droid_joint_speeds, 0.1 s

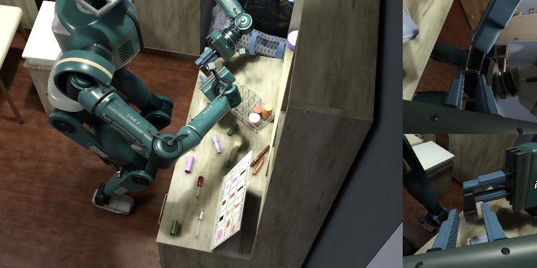R joints 74 29 -91 92 -45 59 -107, 370 44 130, -47 72 -51, 63 68 38, 35. L joints 59 47 -79 93 -42 81 -27, 337 94 113, -61 -70 -37, -49 -4 87, 18. Torso joints 337. Base. Camera 556 -1139 1722, -9 51 -86, 98 18 1

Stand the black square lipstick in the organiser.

[-0.35, -0.24, 0.23, -0.64, 0.50, 0.66, -0.53, 0.68, 0.00, 0.00, 0.00, 0.01, 0.00, -0.01, 0.00, 1.00, 0.001, 0.000, 0.000, 0.00]
